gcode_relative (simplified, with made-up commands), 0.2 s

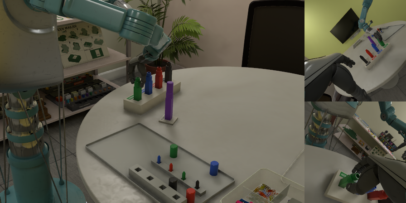R 396 -241 122, -1 -1 -100, -5 100 -1, 35, tips 15 22 124, 21 72 125, 5 72 125. L 591 103 234, 4 -26 -97, -17 95 -26, 96, tips 15 12 123, 21 -106 124, 4 -106 125. Base. Camera -444 -1375 747, 56 69 -45, 78 -62 2

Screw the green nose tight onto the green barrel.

T1 G91 G1 X0.8 Y-0.6 Z0.0 A0.4 B-0.2 C22.4 S35.2
